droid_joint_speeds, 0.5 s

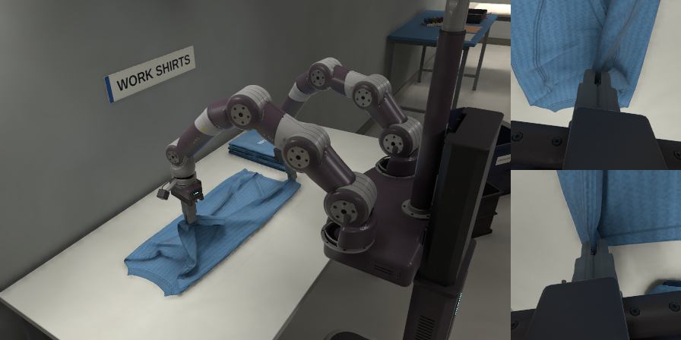R joints 7 44 24 79 -1 45 -96, 460 -241 53, -21 1 -98, 98 0 -21, 4. L joints 8 45 4 84 0 47 -109, 533 250 143, -1 0 -100, -98 20 1, 5. Torso joints 713. Base. Camera -231 988 904, 50 -71 -50, -83 -56 -4

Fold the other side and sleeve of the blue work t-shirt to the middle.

[-0.01, 0.14, -0.06, -0.14, 0.00, 0.14, 0.00, 0.94, -0.02, 0.27, -0.04, -0.29, -0.01, 0.07, -0.13, 0.94, 0.000, 0.000, 0.000, 0.000]
